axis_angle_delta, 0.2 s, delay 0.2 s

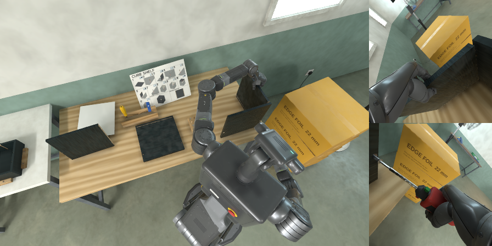R 508 18 799, 2 -1 -100, 93 -38 2, 0, tips 16 36 120, 21 49 120, 5 43 119, -11 47 119, -28 79 109. L 642 313 1026, 0 4 -100, -86 52 2, 8, tips 14 -32 124, 20 -55 125, 7 -54 125, -13 -53 121, -27 -52 108. Base. Camera -295 1 2033, 34 38 -86, 73 -69 -2

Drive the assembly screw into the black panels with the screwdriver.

right position: 0.2 0.9 0.4; rotation: 0.05 0.99 -0.16 1.4; thumb: 0.4 3.2 -1.6; index: -0.1 -1.6 -0.6; middle: 0.0 0.0 0.0; ring: 0.0 -0.1 0.0; little: 0.1 -0.3 0.0
left position: -0.3 -0.6 -0.3; rotation: -0.33 0.64 -0.70 0.9; gripper: 0.0; thumb: 0.1 -4.5 -2.5; index: -0.1 2.7 -1.5; middle: -0.1 1.2 -0.6; ring: 0.1 0.4 -0.2; little: 0.0 0.0 0.0
base: 0.0 0.0 0.0
